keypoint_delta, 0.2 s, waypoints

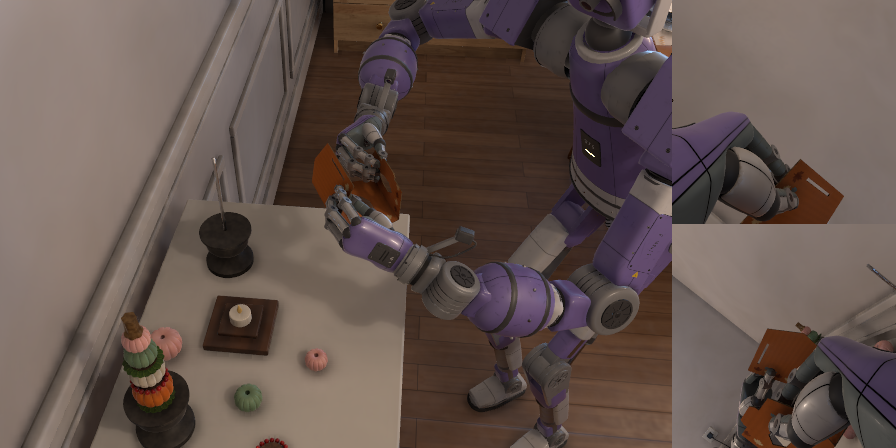R 64 745 916, 42 0 -91, -90 -9 -42, 0, tips 16 39 124, 21 52 125, 4 50 125, -12 47 122. L 4 718 807, -48 -10 87, 73 50 46, 0, tips 15 -41 124, 21 -53 126, 4 -50 124, -13 -47 121. Base. Camera 994, -1 69 72, 100 1 0

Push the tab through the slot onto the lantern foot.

R491497495498494500498501500t501516493i498490496m500496497r501497498 L509497504498505499502500501t499484494i499513494m501504498r501502499 B500500500
